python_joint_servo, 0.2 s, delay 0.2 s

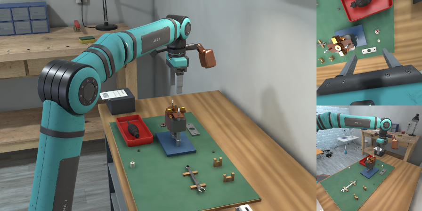R joints -46 15 76 0 89 44, 585 537 206, 0 -1 -100, -3 100 -1, 75. Camera 218 -686 728, 21 88 -43, 97 -24 -1
arm.servo_j([-0.799, 0.264, 1.332, -0.004, 1.550, 0.770])
arm.gripper.move(0.075)

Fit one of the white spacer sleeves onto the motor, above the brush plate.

arm.servo_j([-0.829, 0.348, 1.407, -0.005, 1.382, 0.802])
arm.gripper.move(0.023)
